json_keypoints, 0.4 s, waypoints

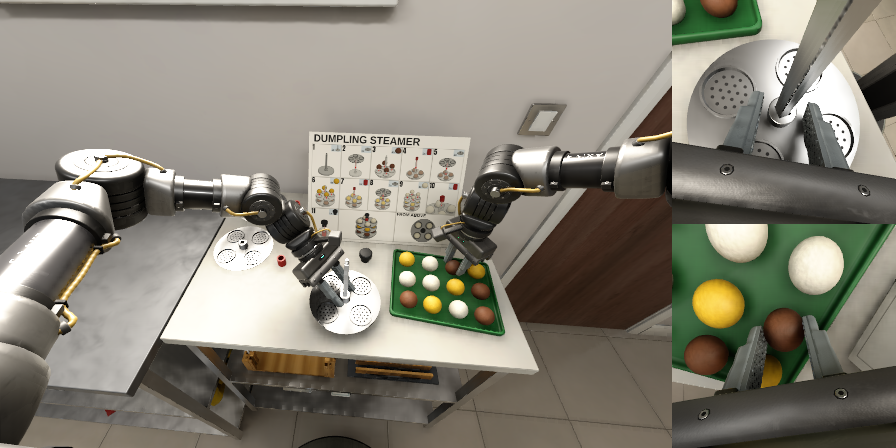R 571 -258 33, 1 0 -100, 86 50 0, 35. L 451 20 45, -35 -62 -70, -86 50 -1, 38. Base. Camera 131 8 583, 71 7 -70, 9 -100 0
{"right": {"points": [569.9, -257.3, 153.2, 547.1, -271.4, 33.1, 594.5, -243.8, 33.4]}, "left": {"points": [493.6, 93.8, 129.9, 426.2, 34.6, 45.1, 476.1, 5.4, 45.5]}, "base": [0.0, 0.0, 0.000]}

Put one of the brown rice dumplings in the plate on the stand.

{"right": {"points": [569.0, -256.3, 160.4, 547.3, -269.5, 40.4, 591.7, -243.8, 40.5]}, "left": {"points": [497.9, 100.2, 137.9, 430.8, 41.1, 52.9, 480.7, 12.1, 53.2]}, "base": [0.1, 0.0, 0.000]}
